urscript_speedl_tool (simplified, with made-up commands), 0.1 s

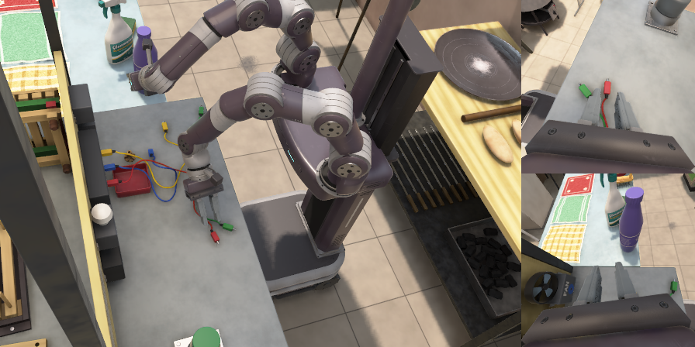R -192 1123 1055, -35 70 62, 88 2 48, 27. L 42 1267 695, 29 75 -60, -90 0 -43, 27. Base. Camera 1324, 12 82 56, 99 -14 0

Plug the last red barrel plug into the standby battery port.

right: speedl(in_tool([0.000, 0.000, 0.000, 0.00, 0.00, 0.00]), a=5)
right: rq_move(181)
left: speedl(in_tool([-0.013, -0.002, 0.004, 0.07, -0.06, -0.19]), a=5)
left: rq_move(181)
set_base([0.000, 0.000, 0.00])
